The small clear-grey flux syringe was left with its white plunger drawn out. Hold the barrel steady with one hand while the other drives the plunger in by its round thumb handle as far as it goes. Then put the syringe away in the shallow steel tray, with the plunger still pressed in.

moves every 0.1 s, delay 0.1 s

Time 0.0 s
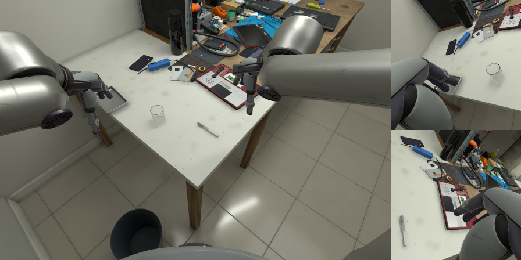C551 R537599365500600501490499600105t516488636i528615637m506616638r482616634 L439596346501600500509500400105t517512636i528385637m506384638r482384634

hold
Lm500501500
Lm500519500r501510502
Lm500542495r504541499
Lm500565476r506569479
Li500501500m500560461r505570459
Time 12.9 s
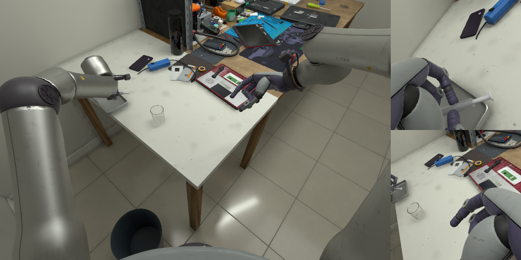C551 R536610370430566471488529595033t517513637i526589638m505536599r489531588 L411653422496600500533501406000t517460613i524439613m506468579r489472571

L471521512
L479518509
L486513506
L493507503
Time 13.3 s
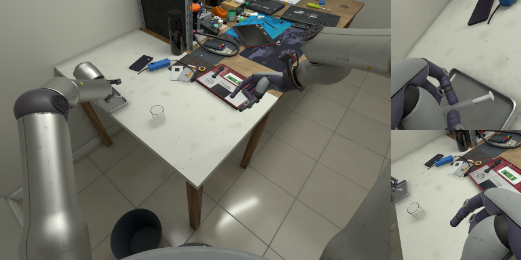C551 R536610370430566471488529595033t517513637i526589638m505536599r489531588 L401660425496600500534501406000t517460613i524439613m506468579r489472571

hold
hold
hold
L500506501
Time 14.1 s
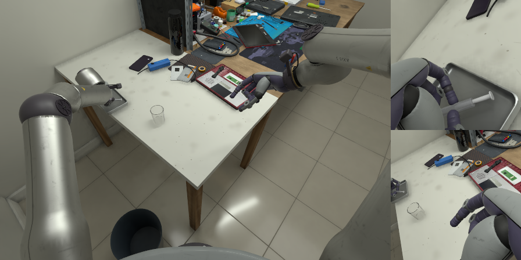C551 R536610370430566471488529595033t517513637i526589638m505536599r489531588 L400667426495600500534502406000t517460613i524439613m506468579r489472571

L500508500
hold
hold
L500500500
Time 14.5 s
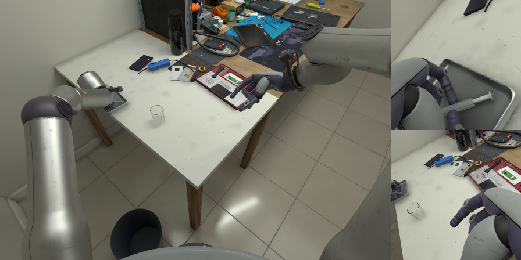C551 R536610370430566471488529595033t517513637i526589638m505536599r489531588 L400669426495600500534502406000t517460613i524439613m506468579r489472571

hold
Lt500496497i500504498
Lt500499499i500501500
Lt500501500i500499500
Lt500502500i500499500
Lt500503501i500498499
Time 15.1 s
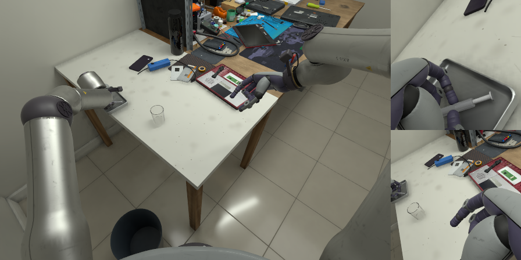C551 R536610370430566471488529595033t517513637i526589638m505536599r489531588 L400669426495600500534502406000t517461613i524437614m505468579r489472571

Lt500503501i500498499
Lt501506501i501494500m500500503r500500503
Lt500505499i500494500m500498510r500499509
Li500495501m500498513r500499512
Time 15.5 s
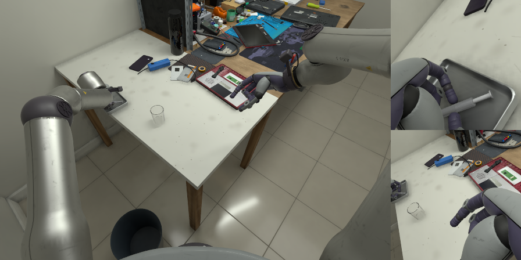C551 R536610370430566471488529595033t517513637i526589638m505536599r489531588 L400669426495600500534502406000t518466614i525433613m505468580r489472572

Lm500498513r500499512
L500499500m500497509r500498509
L500491500m500498507
L501482499m500498504r500499503
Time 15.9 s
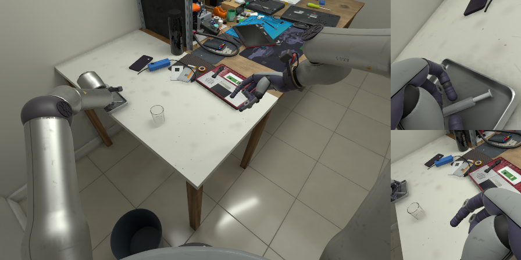C551 R536610370430566471488529595033t517513637i526589638m505536599r489531588 L400669426495600500535502406004t517468613i525430614m505465595r489470586

L502471495
L502463490
L505460481
L508464473
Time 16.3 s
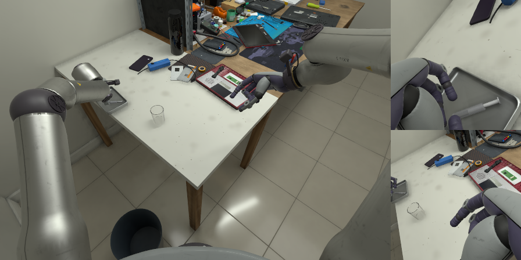C551 R536610370430566471488529595033t517513637i526589638m506536599r489531588 L401655423495600500534502406005t517468613i525430614m505464598r489470588

L507468472
L506474475
L506481480
L504487486
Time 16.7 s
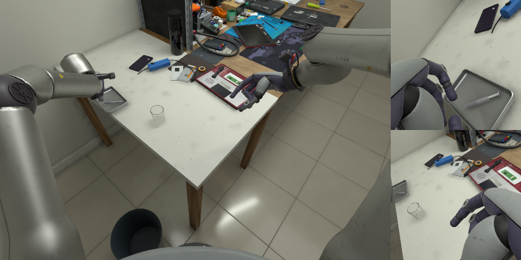C551 R536610370430565471488529595033t517513637i526589638m505536599r489531588 L404642412495600501535502406005t517468613i525430614m505464598r489470588

L502493493
hold
hold
hold
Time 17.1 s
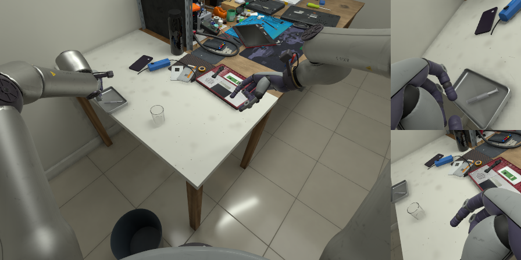C551 R536610370430566471488529595033t517513637i526589638m506536599r489531588 L405639409495600500534502406005t517468613i525430614m506464598r489470588

hold
hold
hold
hold
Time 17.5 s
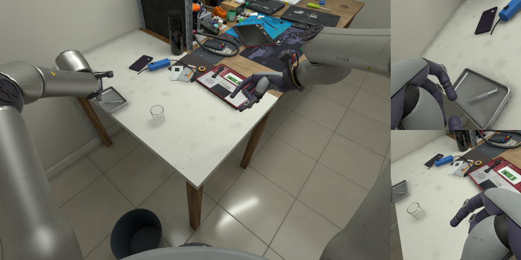C551 R536610370430566471488529595033t517513637i526589638m505536599r489531588 L405639409495600500534502406005t517468613i525430614m505464598r489470588

hold
hold
hold
hold
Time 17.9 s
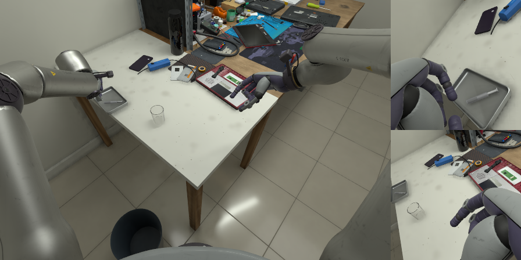C551 R536610370430566471488529595033t517513637i526589638m506536599r489531588 L405639409495600500534502406005t517468613i525430614m506464598r489470588

done
